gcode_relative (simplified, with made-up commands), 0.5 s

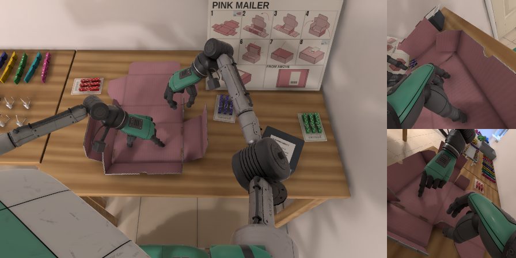R 592 -101 84, -13 1 -99, -2 100 1, 30, tips 15 25 124, 24 69 126, 6 69 126, -10 40 66, -22 39 58. L 481 13 14, 2 0 -100, 2 100 0, 65, tips 16 8 124, 14 -98 126, 6 -45 63, -10 -42 56, -22 -41 51. Base. Camera 110 -143 781, 49 0 -87, 0 -100 0

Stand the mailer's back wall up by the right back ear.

T1 G91 G1 X4.8 Y0.2 Z-24.3 A0.0 B-0.3 C0.0 S29.6
T2 G91 G1 X0.0 Y0.0 Z0.0 A0.0 B0.0 C0.0 S49.6
